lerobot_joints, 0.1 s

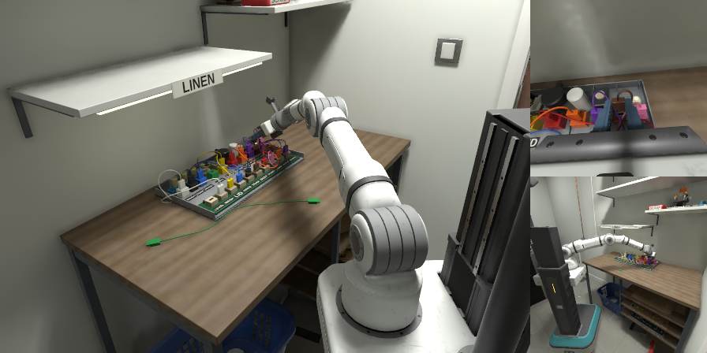R joints 82 70 41 60 41 98, 312 -851 88, 64 -50 -58, -61 -79 0, 21. Torso joints 471. Base. Camera 268 553 651, 1 -88 -47, -100 1 -4
{"j1.pos": 81.7, "j2.pos": 70.4, "j3.pos": 41.2, "j4.pos": 60.0, "j5.pos": 40.6, "j6.pos": 97.9, "grip.pos": 19, "t1.pos": 471.3, "forward.pos": 0.0, "left.pos": 0.0, "turn_left.pos": 0.0}

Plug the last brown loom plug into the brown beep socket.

{"j1.pos": 81.5, "j2.pos": 71.0, "j3.pos": 40.6, "j4.pos": 58.9, "j5.pos": 40.8, "j6.pos": 99.1, "grip.pos": 0, "t1.pos": 471.2, "forward.pos": 0.0, "left.pos": 0.0, "turn_left.pos": 0.0}
